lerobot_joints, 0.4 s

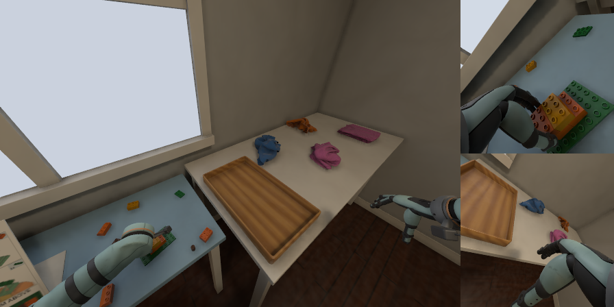R joints 3 144 -34 127 57 0 76, 379 -440 257, 0 0 -100, 100 0 0, 81, tips 13 -10 103, 18 89 104, 3 90 105. L joints 18 44 -30 116 49 -124 131, 425 308 44, -1 0 -100, -65 -76 1, 47, tips 13 -5 105, 18 -65 105, 4 -66 105. Torso joints 245. Base. Head -1 28. Camera 149 -2 648, 82 -1 -58, -1 -100 0
{"right_j1.pos": 2.8, "right_j2.pos": 143.7, "right_j3.pos": -34.3, "right_j4.pos": 126.8, "right_j5.pos": 56.8, "right_j6.pos": 0.1, "right_j7.pos": 75.6, "right_grip.pos": 100, "right_thumb_x.pos": 12.6, "right_thumb_y.pos": -10.3, "right_thumb_z.pos": 103.3, "right_index_x.pos": 17.8, "right_index_y.pos": 89.0, "right_index_z.pos": 104.3, "right_middle_x.pos": 3.4, "right_middle_y.pos": 89.6, "right_middle_z.pos": 105.3, "left_j1.pos": 18.0, "left_j2.pos": 43.6, "left_j3.pos": -30.0, "left_j4.pos": 116.3, "left_j5.pos": 49.3, "left_j6.pos": -123.8, "left_j7.pos": 130.9, "left_grip.pos": 59, "left_thumb_x.pos": 13.1, "left_thumb_y.pos": -5.5, "left_thumb_z.pos": 104.5, "left_index_x.pos": 17.9, "left_index_y.pos": -65.0, "left_index_z.pos": 105.1, "left_middle_x.pos": 3.7, "left_middle_y.pos": -65.5, "left_middle_z.pos": 105.1, "t1.pos": 245.4, "forward.pos": 0.0, "left.pos": 0.0, "turn_left.pos": 0.0, "pan.pos": -0.8, "tilt.pos": 28.1}

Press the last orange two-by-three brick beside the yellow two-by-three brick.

{"right_j1.pos": 2.7, "right_j2.pos": 143.7, "right_j3.pos": -34.2, "right_j4.pos": 126.7, "right_j5.pos": 56.8, "right_j6.pos": 0.1, "right_j7.pos": 75.6, "right_grip.pos": 100, "right_thumb_x.pos": 12.6, "right_thumb_y.pos": -10.3, "right_thumb_z.pos": 103.3, "right_index_x.pos": 17.8, "right_index_y.pos": 89.0, "right_index_z.pos": 104.3, "right_middle_x.pos": 3.4, "right_middle_y.pos": 89.6, "right_middle_z.pos": 105.3, "left_j1.pos": 21.2, "left_j2.pos": 45.3, "left_j3.pos": -30.3, "left_j4.pos": 121.6, "left_j5.pos": 53.0, "left_j6.pos": -123.2, "left_j7.pos": 122.2, "left_grip.pos": 86, "left_thumb_x.pos": 13.1, "left_thumb_y.pos": 2.2, "left_thumb_z.pos": 104.6, "left_index_x.pos": 17.9, "left_index_y.pos": -79.4, "left_index_z.pos": 105.1, "left_middle_x.pos": 3.7, "left_middle_y.pos": -79.7, "left_middle_z.pos": 105.1, "t1.pos": 245.5, "forward.pos": 0.0, "left.pos": 0.0, "turn_left.pos": 0.0, "pan.pos": -0.8, "tilt.pos": 28.1}
